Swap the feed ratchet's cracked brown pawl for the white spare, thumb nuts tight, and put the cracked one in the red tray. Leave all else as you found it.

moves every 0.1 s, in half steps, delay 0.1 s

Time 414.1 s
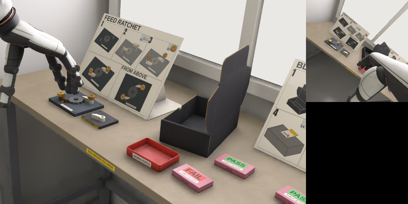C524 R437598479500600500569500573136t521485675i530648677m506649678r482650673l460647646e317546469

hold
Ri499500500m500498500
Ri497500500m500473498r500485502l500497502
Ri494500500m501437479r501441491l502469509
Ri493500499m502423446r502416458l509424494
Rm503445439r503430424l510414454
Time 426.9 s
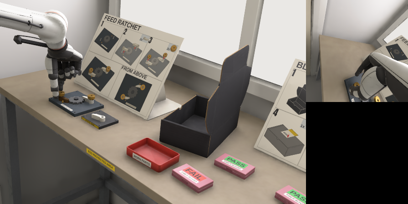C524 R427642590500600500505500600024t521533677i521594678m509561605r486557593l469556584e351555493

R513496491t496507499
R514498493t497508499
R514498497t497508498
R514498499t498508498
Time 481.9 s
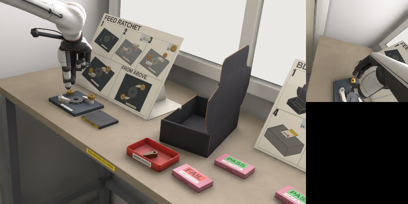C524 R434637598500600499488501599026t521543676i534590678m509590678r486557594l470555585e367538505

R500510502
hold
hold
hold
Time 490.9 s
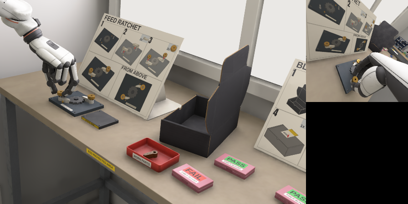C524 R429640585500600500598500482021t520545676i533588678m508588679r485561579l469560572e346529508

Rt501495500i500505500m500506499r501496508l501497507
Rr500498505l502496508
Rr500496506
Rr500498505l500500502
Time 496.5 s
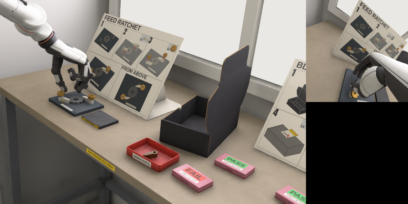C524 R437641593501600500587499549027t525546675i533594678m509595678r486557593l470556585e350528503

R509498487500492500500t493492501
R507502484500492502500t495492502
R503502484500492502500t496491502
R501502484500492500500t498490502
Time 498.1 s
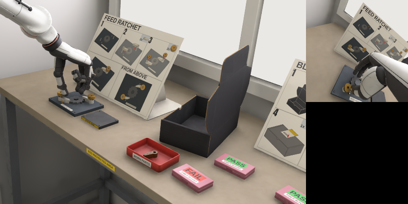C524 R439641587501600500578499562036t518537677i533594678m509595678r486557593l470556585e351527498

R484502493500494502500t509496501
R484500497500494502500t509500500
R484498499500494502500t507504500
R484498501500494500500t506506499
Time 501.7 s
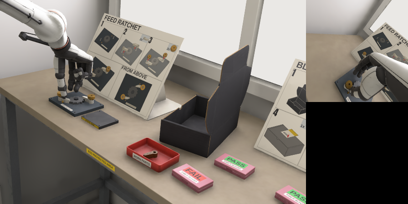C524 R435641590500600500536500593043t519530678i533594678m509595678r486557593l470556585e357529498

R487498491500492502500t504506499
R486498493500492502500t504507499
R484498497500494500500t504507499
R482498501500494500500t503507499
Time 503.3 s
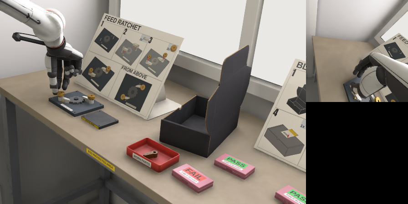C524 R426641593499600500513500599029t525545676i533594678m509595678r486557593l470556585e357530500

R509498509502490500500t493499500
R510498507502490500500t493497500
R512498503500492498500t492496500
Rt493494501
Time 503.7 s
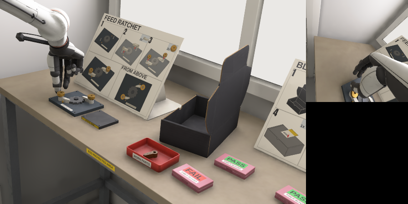C524 R427641596499600500507500600027t523546675i533594678m509595678r486557593l470556585e359532502

Rt494492501
Rt495490502
R504498496t495489502
Rt495488502
R508498496500496500500t495487502
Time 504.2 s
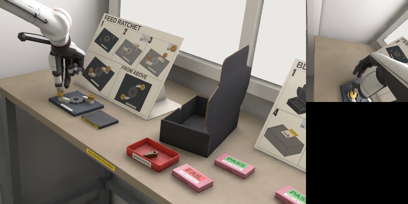C524 R428641597500600500505500600028t521545675i533594678m509595678r486557593l470556585e360532502

R514498497500492500500t496486502
R516500495500492500500t496485502
R515502491500492500500t496485502
R515502489500492498500t496484502
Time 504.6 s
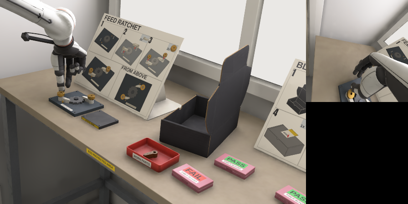C524 R429641597499600500501500600030t521544676i533594678m509595678r486557593l470556585e362534503

R515502485500490498500t496483503
R513502483500490500500t496482503
R511502479498492500500t497480503
R505502482498492500500t502483502
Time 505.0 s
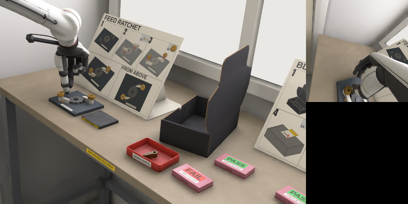C524 R432641596500600500494500600035t515538677i533594678m509595678r486557593l470556585e364536503

R501502484500492500500t505490501
R501500484500494500500t506497500
R499498486500494500500t505503500
R497498486500492500500t504506500
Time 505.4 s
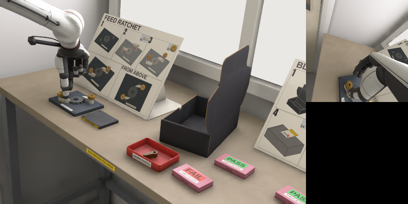C524 R433641592501600500488500599048t519525678i533594678m509595678r486557593l470556585e365536502

R495498486500492500500t502511499
R493498486500492500500t501512499
R491498489500494502500t501511498
Rt501510498
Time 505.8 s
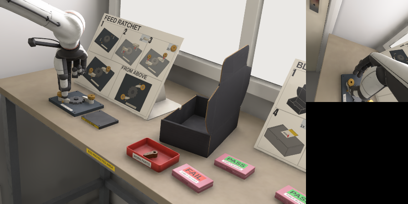C524 R432641590501600500482500598039t520534678i533594678m509595678r486557593l470556585e366536502

Rt503508498
R496496500498500500500t503508499
Rt504508499
hold
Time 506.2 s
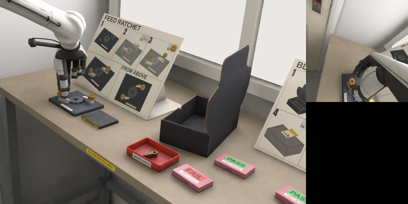C524 R432641589500600500481500598036t519537677i533594678m509595678r486557593l470556585e366536501

R494496500t505508499
R492494499t505508498
R488494497
R486494497t506508498
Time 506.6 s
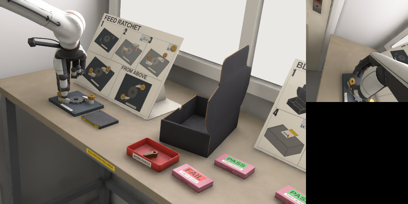C524 R431641589501600500481500598035t519538677i533594678m509595678r486557593l470556585e366535501

R484496499
R484498499t506509499
R484498501t506509499
R484498503
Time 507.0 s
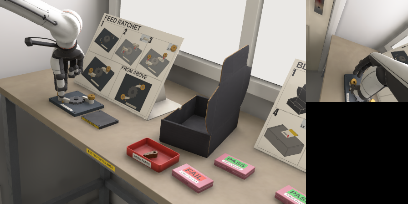C524 R429641588501600499481501598036t521537677i533594678m509595678r486557593l470556585e364534500

R484500507t504510498
R486500507
R487500509t501510498
R487500511t500510498
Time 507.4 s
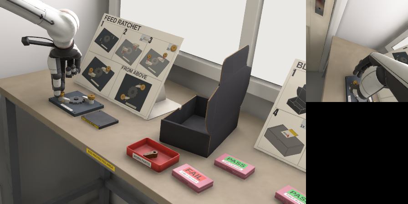C524 R427640588500600499481501598036t525538677i533594678m509595678r486557593l470556585e363533500

R491500511t498510498
R495498508502500500500t496507498
R497498508t494504499
R497500508t494501499
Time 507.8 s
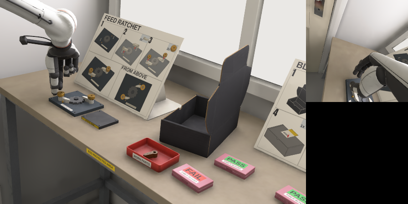C524 R424640591500600500482500598028t527545675i533594678m509595678r486557593l470556585e362533501

R497500508t493500500
R488500503t493498500
R485500491t493496501
R498498470t495495501
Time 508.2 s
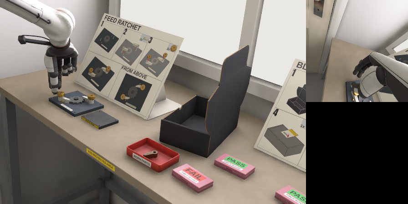C524 R422641592500600500482500598028t520545675i533594678m509595678r486557593l470556585e361533501

R519498459t499495501
R538498468t501495501
R543502483t502497501
R526500494t503499500
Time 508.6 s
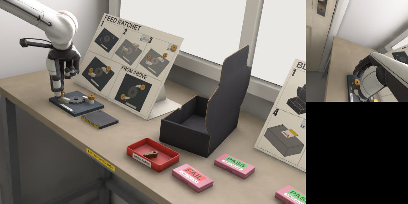C524 R428641585500600500482500598034t519539676i533594678m509595678r486557593l470556585e362532499

hold
hold
hold
R498504500t500503500i500495500m500497500
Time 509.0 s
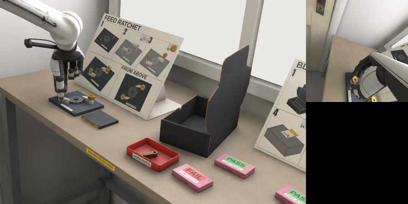C524 R430641585500600500482500598034t521539676i533594678m509595678r486557593l470556585e364533499

R498506500500498500500t500504500i500494500m500496500
R498504500t500504500i500494499m500496500
Rt500504500i500494499m500495500
Rt500503500i500495500m500496500
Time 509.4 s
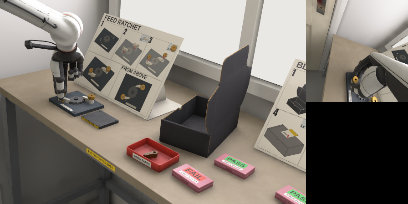C524 R429642585500600500481500598025t521543676i533588678m509590678r486557593l470556585e364534499

R500498496t500503500m500495500
R501498492t500499500i500501500m500495500
R501498486500504500500m500499500
R501500484500522500500t501515496i499490497m499493497r500500498l500500498
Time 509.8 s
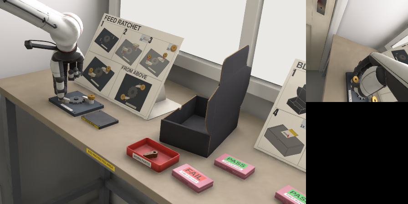C524 R429642585500600500481500598021t522545676i534587678m510587679r486557593l470556585e364534499

R501500482500540500500t503533488i497481494m498483492r500500496l500500496
R501500484500548498500t505543481i495474490m498475488r500500496l501500496
R501500488500552498500t505537483i495474490m499474487r500500496l501501496
R499498490500552498500t505534484i495473489r500500496l501501496
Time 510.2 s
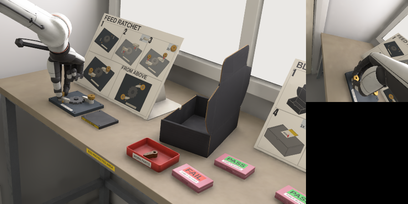C524 R429642583499600501510499600013t521554674i535587679m508590679r486557589l470556581e359529496

R499498490498552498500r500501496
R497500490498548498500i493475490m499473487r500501496l500501497
R497498488498544498500t508533485r500501496l500501497
R499498488498538498500t509534484i493474490m498470486r499501496l500501497
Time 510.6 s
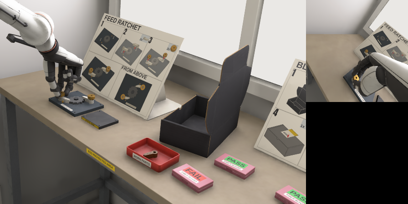C524 R428642584499600501544500590012t518555673i536585678m510592679r486558585l470557576e351525493

R499500488498534498500t508535483i494474490m497471487r499501497l500501497
R499500488498530498500
R497498488498528500500t509536484i492476491m497470487r500502498l500501498
R499498490498528500500
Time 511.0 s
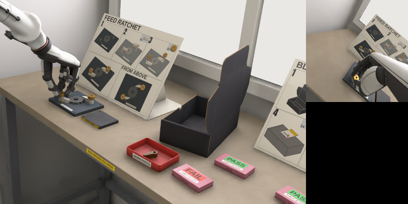C524 R428642583500600501564500577009t517557673i538584678m507591679r486558581l469559573e347524493

R500500492498528500500t510533485i491474490m501471487r500502499
R500500492498528500500
R499500490498528500500i491474489m500469486r499501499
R499500490498520500500
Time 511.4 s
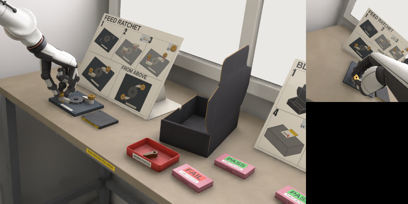C524 R427642584500600501578500563008t514559672i537583679m508593681r486560580l469559572e345523493

R501502488498510500500t514532485i492474489m499467484
hold
R503502488500504500500
hold
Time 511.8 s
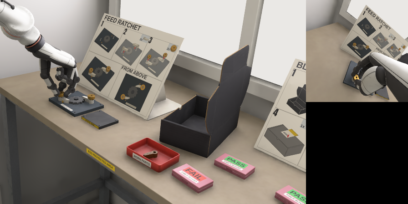C524 R427641584500600500581500559006t514560672i538583679m505591680r485561579l469559572e344523494

hold
R506504494t514528487i492476490m503470486
R510504497t506513495i496489496m502487495
R514506501t500501500i500501500m499500500
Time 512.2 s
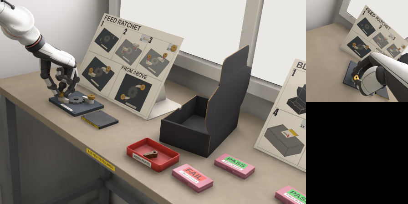C524 R427641584500600500581500558007t514559673i538582678m507591680r485561579l469559572e344523494

R514506503t500501499i499502500m499502500
R514506503t501502499i500504500m499503500
Rt502503498i500503500m499504500
R504498500t502503498i500504500m499504500
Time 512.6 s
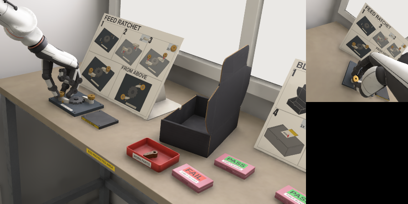C524 R429643585500600500582500558017t512551674i538585678m505593680r485561579l469559572e346524496

Rt506494501i498511500m501507499r500500504l501498505
R502494500t509490502i497509500m503503499r500498505
R502490500t510488503i497505500m504499499r500497510l501497508
Rt508490502m503496499r500499506l500499505
